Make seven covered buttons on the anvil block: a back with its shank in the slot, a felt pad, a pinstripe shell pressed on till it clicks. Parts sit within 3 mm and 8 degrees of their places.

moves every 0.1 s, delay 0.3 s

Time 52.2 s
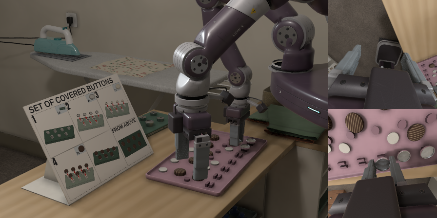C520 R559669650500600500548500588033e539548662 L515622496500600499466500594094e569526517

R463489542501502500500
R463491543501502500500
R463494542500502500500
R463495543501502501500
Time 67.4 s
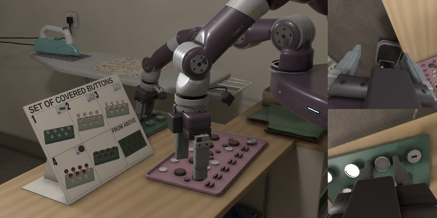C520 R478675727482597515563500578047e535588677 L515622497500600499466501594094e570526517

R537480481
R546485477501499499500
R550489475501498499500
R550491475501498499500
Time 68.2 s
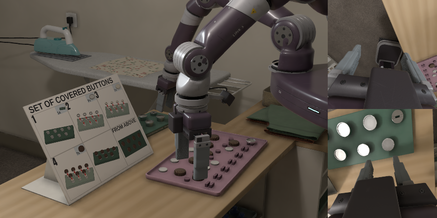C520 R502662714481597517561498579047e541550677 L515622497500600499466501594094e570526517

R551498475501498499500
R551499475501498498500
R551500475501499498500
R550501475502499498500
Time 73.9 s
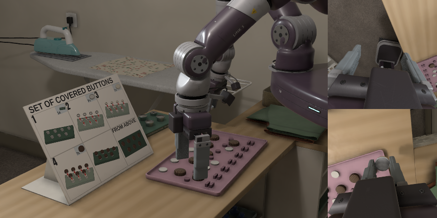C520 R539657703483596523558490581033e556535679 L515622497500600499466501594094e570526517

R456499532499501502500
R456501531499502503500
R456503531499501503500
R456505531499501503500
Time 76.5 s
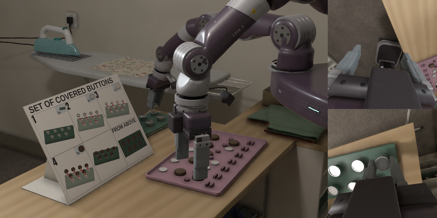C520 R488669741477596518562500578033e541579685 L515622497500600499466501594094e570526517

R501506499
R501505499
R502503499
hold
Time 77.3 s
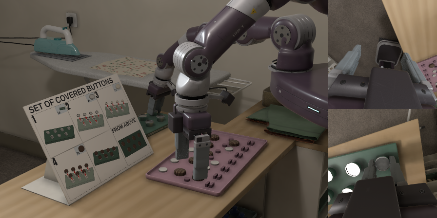C520 R488675741477596518562500578033e542586685 L515622497500600499466501594094e570526517

hold
R501493499
R501483499
R503476493500499500494
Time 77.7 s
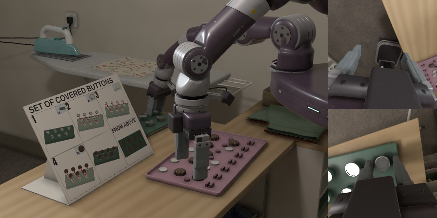C520 R489675741477596518562500578047e542587685 L515622497500600499466501594094e570526517

R509476481500498499500
R515480468501498499500
R519485458501497499500
R522490452501496498500
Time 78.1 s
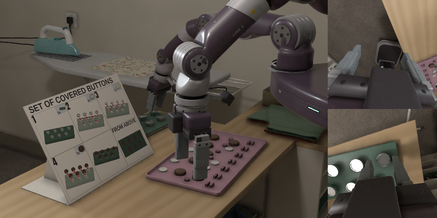C520 R489669739477596518562500579041e541579685 L515622497500600499466501594094e570526517

R523493450500496498500
R523495450500496498500
R523497450499496498500
R523498450499496499500
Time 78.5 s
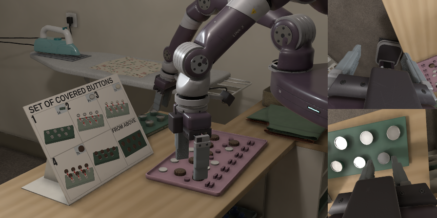C520 R497664721478595520558497581041e540557680 L515622496500600499466501594094e570526517

R523499450499496500500e494482484 Le500502500
R522500449499495500500e492486484 Le500503500
R521502449498495500500
R522504449498496500500
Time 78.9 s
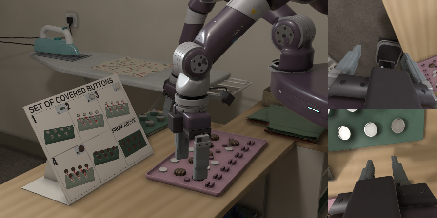C520 R506663700478596519553496585041e540546672 L515622497500600499466501594094e570526517

R523505449497496500500
R522506451497495501500
R519508456498495501500
R516511464498496500500
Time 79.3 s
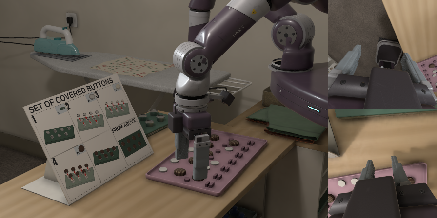C520 R514664679476596516548497588041e537542665 L515622497500600499466501594094e570527517

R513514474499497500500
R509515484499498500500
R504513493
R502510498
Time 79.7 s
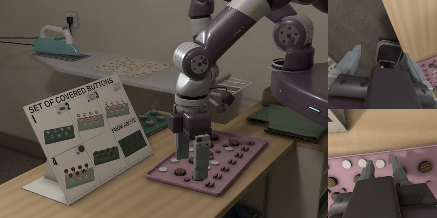C520 R521668662475596512542500591041e533544656 L515622496500600499466501594094e570527517

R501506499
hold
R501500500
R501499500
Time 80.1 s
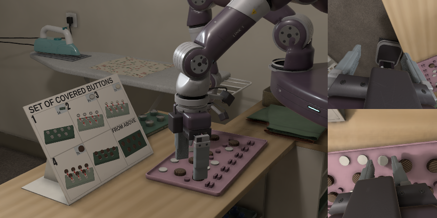C520 R522674659475596511541500591041e531550655 L515622497500600499466501594094e570527517

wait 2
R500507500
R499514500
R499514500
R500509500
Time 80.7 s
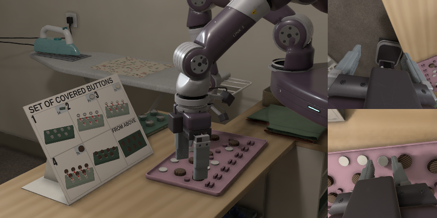C520 R522674659475596511541500591041e531551655 L515622497500600499466501594094e570527517

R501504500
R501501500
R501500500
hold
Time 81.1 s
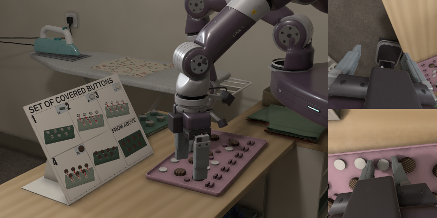C520 R521680660475596511541500591041e529557655 L515622497500600499466501594094e570527517

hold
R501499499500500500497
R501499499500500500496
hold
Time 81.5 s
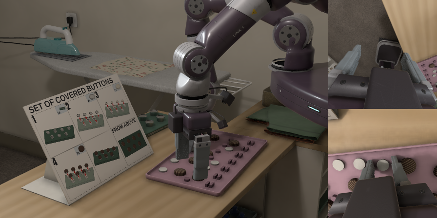C520 R521680660475596511541500591041e529557656 L515622497500600499466501594094e570527517

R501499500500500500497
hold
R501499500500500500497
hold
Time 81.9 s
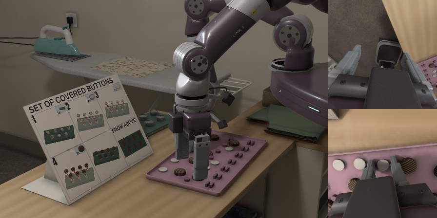C520 R521680659475596511541500591034e529557655 L515622497500600499466501594094e570527517

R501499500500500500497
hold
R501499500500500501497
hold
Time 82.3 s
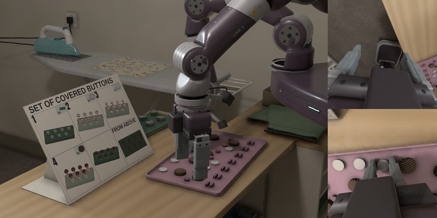C520 R521680660475596511541500591028e529557655 L515622497500600499466501594094e570527517

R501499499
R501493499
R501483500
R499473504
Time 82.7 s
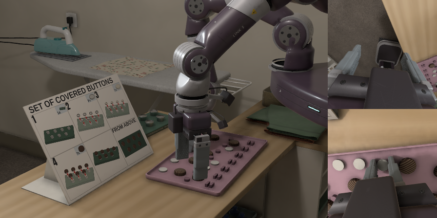C520 R521680660475596511541500591027e529557656 L515622497500600499466501594094e570527517

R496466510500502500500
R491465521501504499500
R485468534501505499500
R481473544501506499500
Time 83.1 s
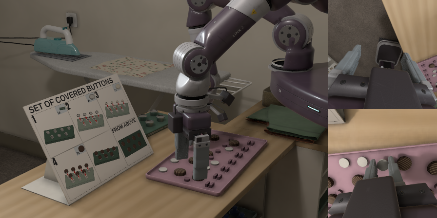C520 R521672661475596511541500591027e531551655 L515622497500600499466501594094e570527517

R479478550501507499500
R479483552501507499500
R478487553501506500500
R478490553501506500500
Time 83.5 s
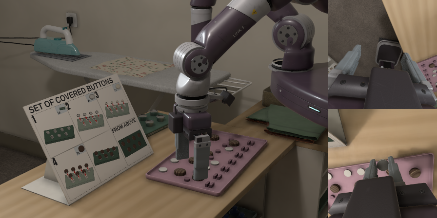C520 R515660676476596514548499588027e537538660 L515622496500600499466500594094e570527517

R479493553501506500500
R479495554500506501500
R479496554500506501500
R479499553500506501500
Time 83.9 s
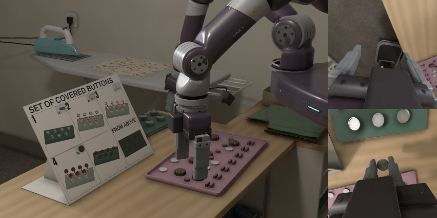C520 R505655697479596517556498583027e541538668 L515622497500600499466500594094e570527517

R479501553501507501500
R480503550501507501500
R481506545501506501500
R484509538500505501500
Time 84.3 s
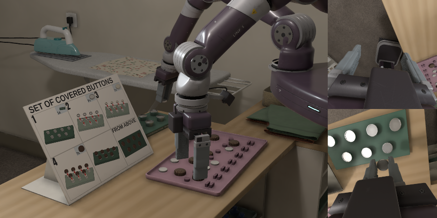C520 R496654720480596517563499578027e541547677 L515622497500600499466501594094e570527517

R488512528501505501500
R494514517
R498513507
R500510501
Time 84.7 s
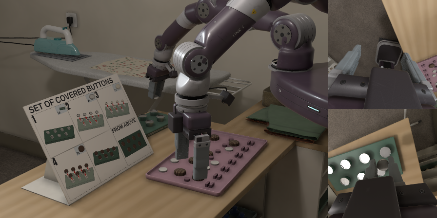C520 R489657738481596518569500572027e540565684 L515622497500600499466501594094e570527517

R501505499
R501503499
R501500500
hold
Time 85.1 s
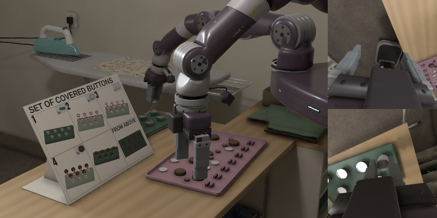C520 R488663742481596519570500571027e540577685 L515622497500600499466501594094e570527517

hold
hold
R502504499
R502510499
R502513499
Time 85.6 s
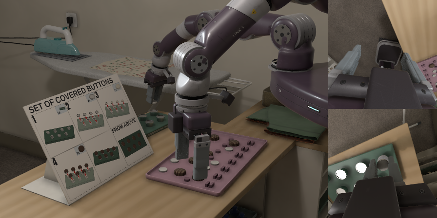C520 R487663742481596520570500571027e540577685 L515622497500600499466501594094e570527517

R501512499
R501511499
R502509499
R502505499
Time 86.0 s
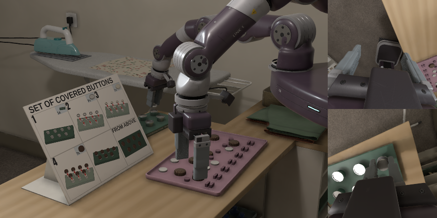C520 R488667742481596520570500571027e541581684 L515622497500600499466501594094e570527517

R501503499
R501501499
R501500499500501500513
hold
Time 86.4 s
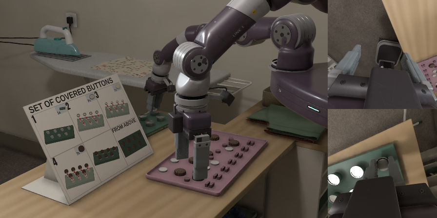C520 R487671742481596520570500571027e541587684 L515622497500600499466501594094e570527517

hold
R502499499
hold
hold
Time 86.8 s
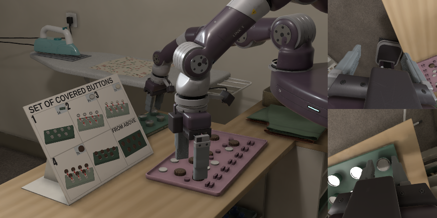C520 R487672742481596520571500570040e541588684 L515622497500600499466501594094e570527517

hold
R501487500
R502477498
R504474487500498500500
R509479473499497500500
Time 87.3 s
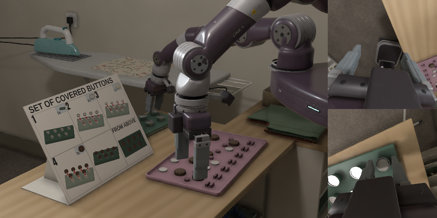C520 R487672742481596520571500570040e541588684 L515622497500600499466501594094e570527517

R512483460499496500500
R515487452499495499500
R516491449499494499500
R516494448499494499500
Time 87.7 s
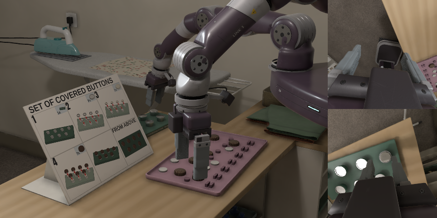C520 R489664737480596519570500572040e540570683 L515622497500600499466501594094e570527517

R516496448499495499500
R516497448499495499500
R516498448499494499500
R516500447498494499500
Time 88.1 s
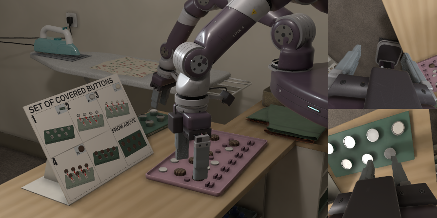C520 R494660716479596518564500577040e539552676 L515622497500600499466501594094e570527517

R516501447498495499500
R516502448498495500500
R515503447499494500500
R515505447499494500500
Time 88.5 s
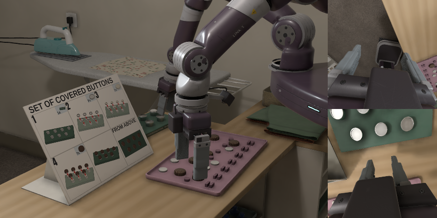C520 R501660692479597515557500582040e537542665 L515622497500600499466501594094e570527517

R515506447499495499500
R515508449499495499500
R514511454499494499500
R513514460499494499500
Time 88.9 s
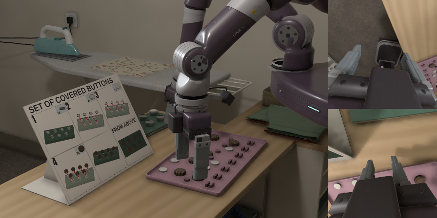C520 R507661673478597513551500586040e535540657 L515622497500600499466501594094e570527517

R510516470500495500500
R506518480500497500500
R504516490499498500500
R502513496
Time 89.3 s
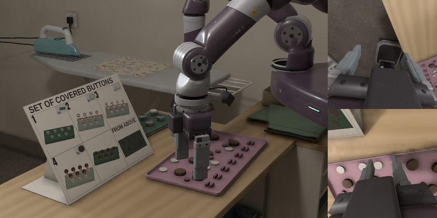C520 R512666654478597511545500590040e531542645 L515622496500600499466501594094e570527517

R501508500
R501504500
hold
hold
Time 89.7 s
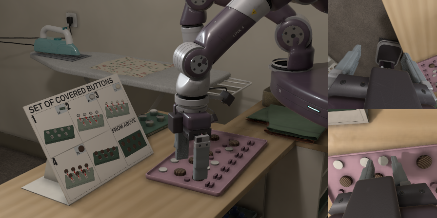C520 R513673648478597510542500591040e528549641 L515622496500600499466501594094e570527517

hold
hold
hold
R501500501
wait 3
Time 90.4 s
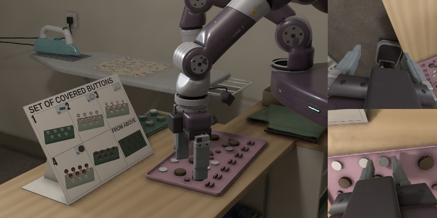C520 R513674648478597510542500591040e528550642 L515622496500600499466501594094e570527517

R501507499
R502514498
R502513498
R501508499e493510500 Le499502500
